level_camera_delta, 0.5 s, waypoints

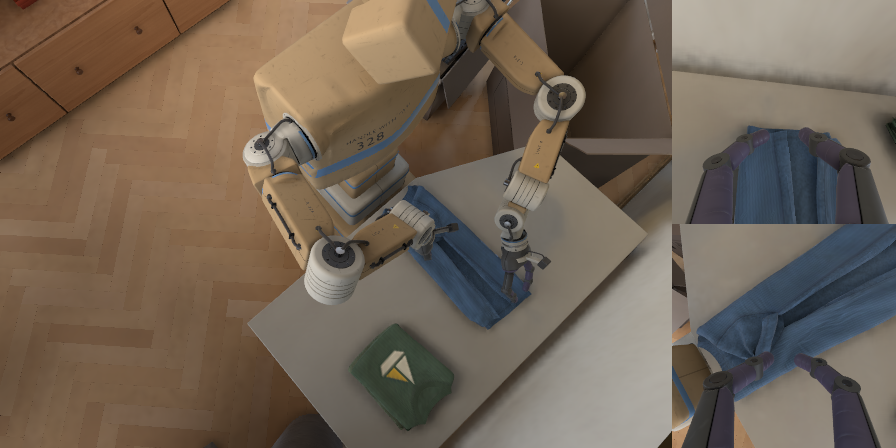R 216 1127 280, 28 95 13, 14 10 -99, 23, tips 0 -20 146, 0 20 146. L 454 1153 149, 26 69 -67, -75 -29 -59, 33, tips 0 25 146, 0 -25 147. Base. Camera 1941, -1 96 28, 100 2 0

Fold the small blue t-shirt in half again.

R521493466516550498504t500498500i500503500 L501488509490475529502t500500500i500499500 B500500500
